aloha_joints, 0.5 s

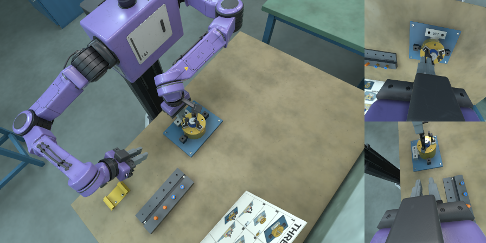R joints 136 104 49 111 -20 -107 -43, 383 -353 192, 0 71 -71, 100 0 0, 20. L joints 94 -7 93 82 -49 -114 -55, 387 -150 179, 0 0 -100, 3 100 0, 3. Torso joints 790. Base. Camera 715 -342 898, -38 22 -90, 74 66 -15
[1.639, -0.115, 1.627, 1.439, -0.848, -1.994, -0.952, 0.03, 2.382, 1.813, 0.853, 1.940, -0.344, -1.861, -0.755, 0.21, 0.790, 0.000, 0.000, 0.000]

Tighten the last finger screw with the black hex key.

[1.886, -0.125, 1.413, 1.440, -0.709, -1.710, 0.133, 0.00, 2.383, 1.812, 0.859, 1.940, -0.339, -1.867, -0.748, 0.21, 0.788, 0.000, 0.000, 0.000]
